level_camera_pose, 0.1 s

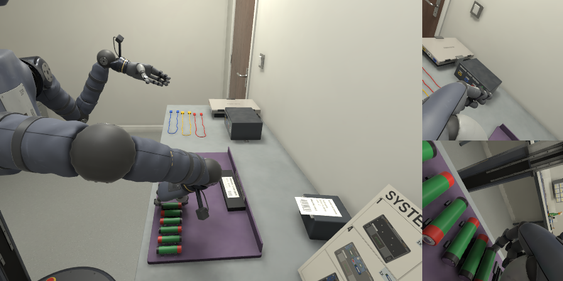R -107 537 621, -5 86 51, -99 0 -10, 40, tips 14 9 124, 15 84 126, 7 44 71, -10 41 63, -21 39 56. L -212 239 1032, 74 41 -53, -56 -7 -83, 96, tips 15 12 123, 21 -106 124, 4 -106 125, -13 -107 122, -28 -104 102. Camera 566, 2 44 90, 100 -4 0
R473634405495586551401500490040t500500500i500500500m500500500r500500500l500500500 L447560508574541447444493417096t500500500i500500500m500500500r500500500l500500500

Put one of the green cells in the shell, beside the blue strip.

R473634405494586551401500490024t502519498i501483498m500500498r500500498l500500498
